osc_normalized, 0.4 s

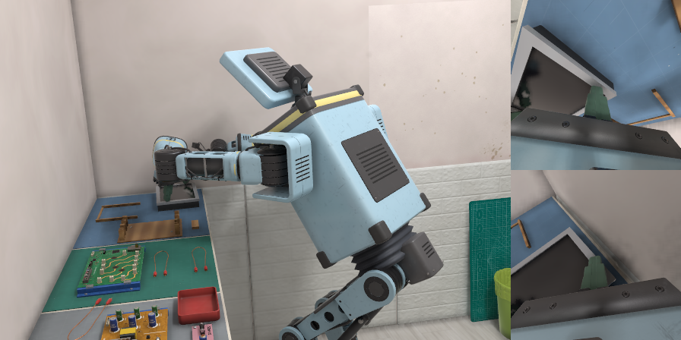R 797 -103 833, 73 24 -64, 31 -95 -1, 0. L 690 109 831, 34 -6 -94, 21 98 1, 0. Base. Camera -808 1466 1411, 60 -76 -24, -79 -61 -6

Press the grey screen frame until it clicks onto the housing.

[0.001, -0.001, -0.093, 0.000, 0.000, 0.000, 1.00, 0.000, -0.003, -0.064, 0.000, 0.000, 0.000, 1.00, 0.000, 0.000, 0.000]
